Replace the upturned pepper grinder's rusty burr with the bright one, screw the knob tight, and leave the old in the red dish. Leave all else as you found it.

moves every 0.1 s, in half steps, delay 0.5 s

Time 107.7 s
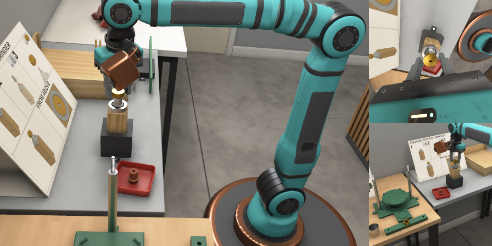C536 R479640465500600500578500562043

hold
hold
R503498500500500500460
R503498500500500500460
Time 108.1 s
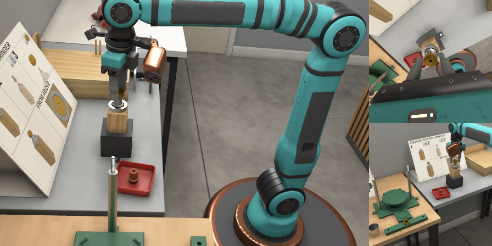C536 R479640465499600499519501598043

R503498500500500500468
hold
R503498500500520500500
R503498500500554500500
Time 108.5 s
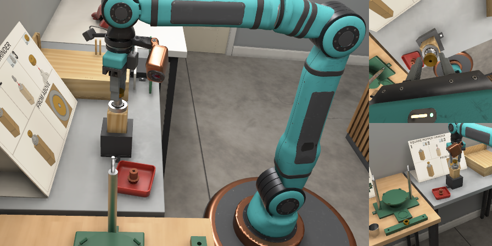C536 R479640465500600499519501598041

R503498500500590500500
R503498500500614500500
R503498500500628500500
R503498500499634498500
R503498500499634498500
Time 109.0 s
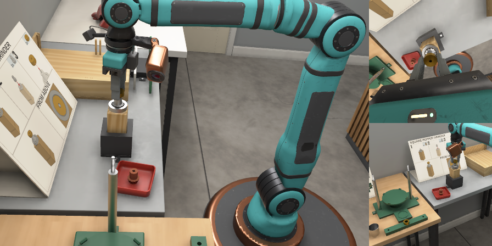C536 R479640465500600500521501598031

R503498500499634498500
R503496500500634500500
R503496500500634500500
R503496500500634500500
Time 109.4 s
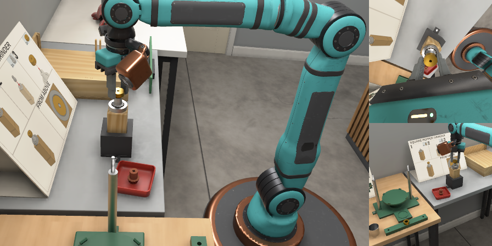C536 R479640465499600500582500558031

R503496500500634500500
R503496500500634500500
R502496499500634500500
R502496499500634500500
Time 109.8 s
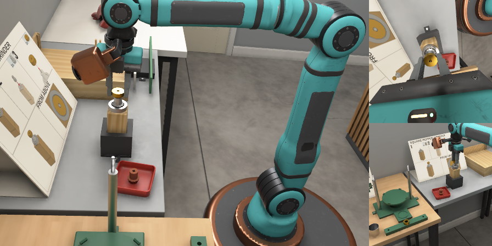C536 R479640465500600500599500489031

R502496499500634500500
R503496500500634500500
R503496500498636501500
R503496500498636501500
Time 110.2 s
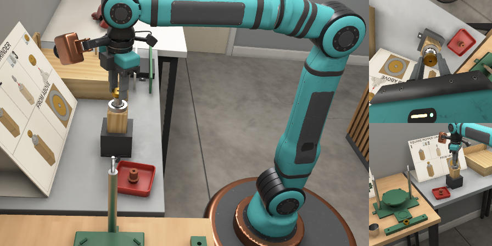C536 R479640465500600500558500419031

R502496499500634500500
R502496499499634498500
R502496499499634498500
R502496499498634501500
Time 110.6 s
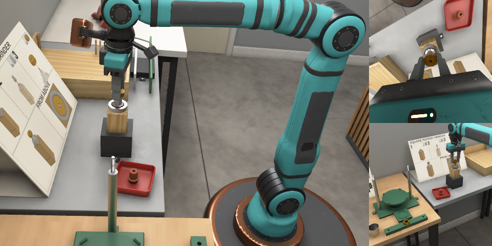C536 R479640465500600500469500405031

R502496499500634500500
R500496500500628500500
R501496502497618500500
R501496502498590501500
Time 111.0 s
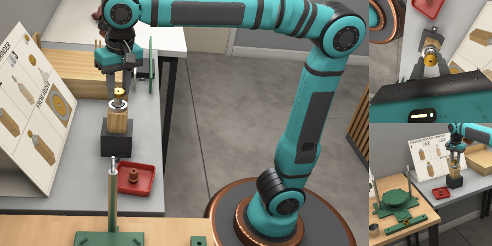C536 R479640465500600500409500459031

R503496500498552501500
hold
hold
hold
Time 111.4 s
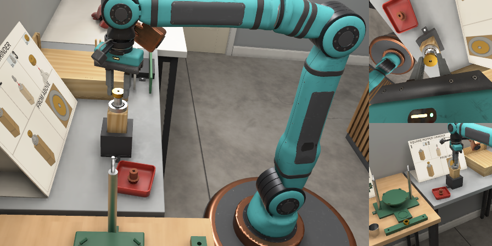C536 R479640465500600501408500539031

R502496499500500500512
hold
hold
R501498502
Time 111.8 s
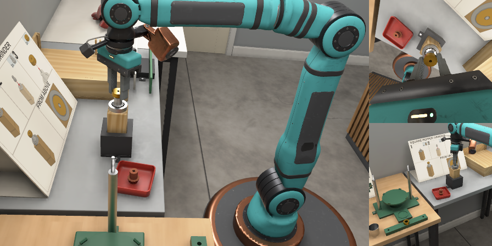C536 R479640465500600500424500565031

R501498502498494501500
R501498502498464501500
R503498500500428500500
R503498500500394500500
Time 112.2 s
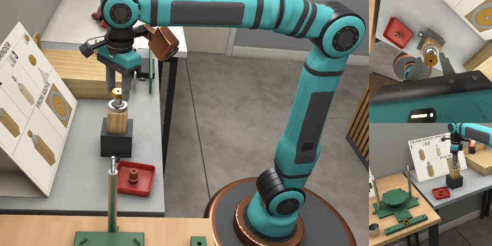C536 R479640465500600500424500566043

R503498500501376502500
R503498500501368502500
R503498500501366502500
R503498500500366500500
R500498500500366500500
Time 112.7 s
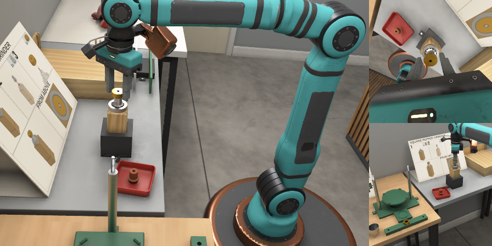C536 R479640465500600499413500550043

R501498502500366503500
R501498502500366503500
R503498500500366503500
R503496500500366500500
